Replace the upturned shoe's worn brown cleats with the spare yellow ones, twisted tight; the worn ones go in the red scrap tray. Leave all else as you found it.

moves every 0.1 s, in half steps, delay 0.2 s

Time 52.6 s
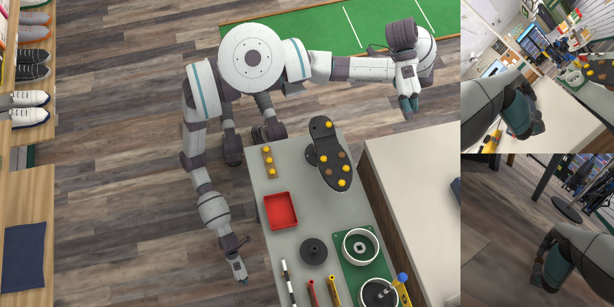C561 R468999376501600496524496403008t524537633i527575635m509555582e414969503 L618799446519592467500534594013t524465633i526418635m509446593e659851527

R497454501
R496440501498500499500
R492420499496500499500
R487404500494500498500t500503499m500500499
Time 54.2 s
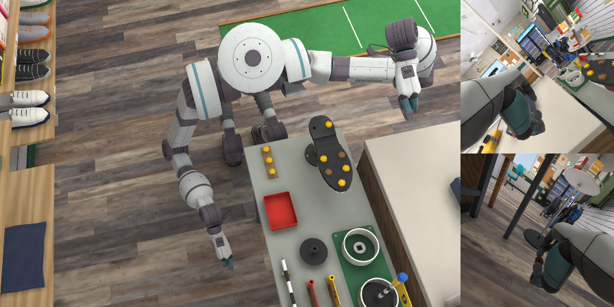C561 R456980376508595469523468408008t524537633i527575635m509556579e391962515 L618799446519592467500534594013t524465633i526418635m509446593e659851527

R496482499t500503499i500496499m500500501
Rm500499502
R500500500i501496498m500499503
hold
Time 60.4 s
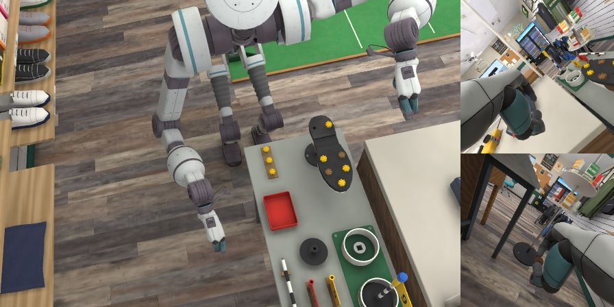C561 R455920376508594467523466409008t525537633i527575636m509555583e393906516 L618800446519592467500534594013t524465633i526418635m509446593e651778594

R500480500e502480501 Le499480504
R500482500e502482501 Le499482502
R500484500e502484501 L498498499e499484502
R500484500e502484501 Le499486502
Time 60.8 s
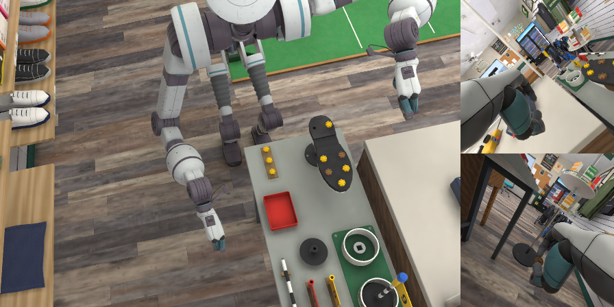C561 R455916376508594467523466409008t525537633i527575636m509555583e393902516 L618800446519592467500534594013t524465633i526418635m509446593e650774594

R498484499e500486500
R500486500e500488500 Le499488502
R500488500e502488501 Le499488502
R500488500e502488501
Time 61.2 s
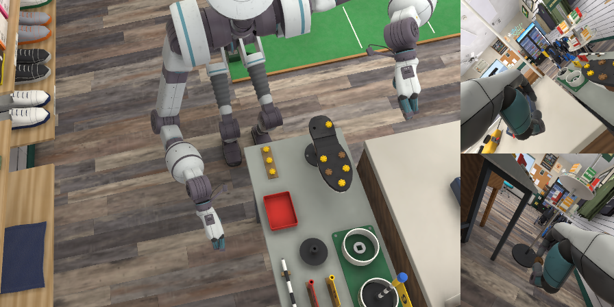C561 R455912376508594467523466409008t525537633i527575636m509555583e393899516 L618799446519592467500534594013t524465633i526418635m509446593e650771595

R500490500e500490500
R500492500e500494500
R500494500e502496501
R500496500e502496501
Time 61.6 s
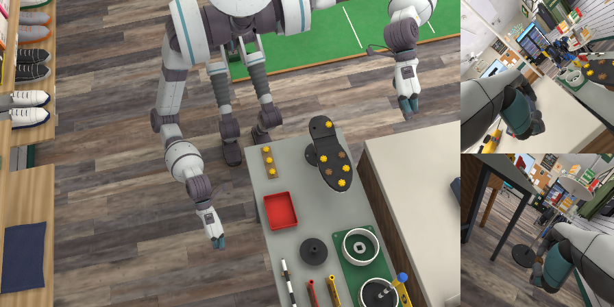C561 R455910376508594467523466409008t525537633i527575636m509555583e394897516 L618799446519592467500534594013t524465633i526418635m509446593e650769595

R500496500e500496500
Re500498500
hold
hold
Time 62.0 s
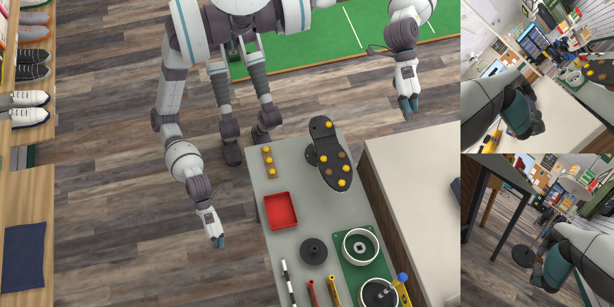C561 R455910376508594467523466409008t525537633i527575636m509555583e394896516 L618799446519592467500534594013t524465633i526418635m509446593e650768595

hold
R500498500
R500494500
R500488500e503490499 Le499490502
R500484500e503484499 Le499486502
R500482500e503482499 L502502501e499484502
R500482500e502480501 Le499484502
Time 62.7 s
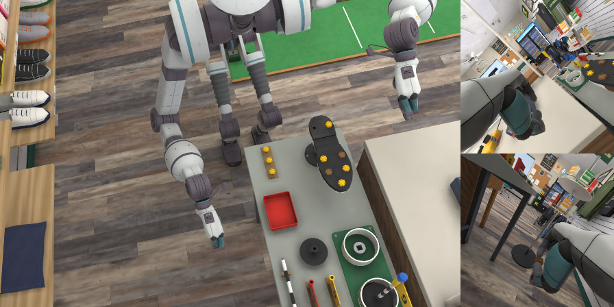C561 R455908376508594467523466409008t525537633i527575636m509555583e394894516 L618799446519592467500534594013t524465633i526418635m509446593e650767595

R501476498e503476499 Le500480500
R500472500e503474499 Le500478500
R500470500e500472500 Le500478500
R500466500e500468500 Le500476500
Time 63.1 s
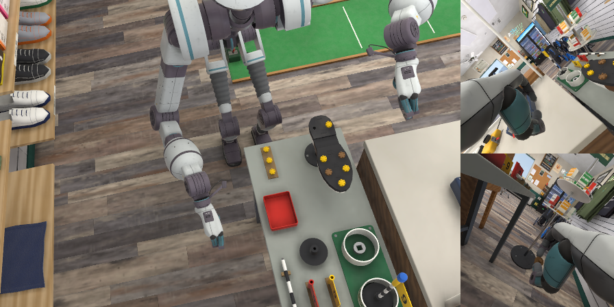C561 R455903375508594467523466409008t525537633i527575636m509555583e394889516 L618800446519592467500534594013t524465633i526418635m509446593e650763596

R500464500e500466500 Le500472500
R500462500e503464499 L500502500e501472498
R501460498e503462499 Le503472499
R501456498e501460498 Le503470499
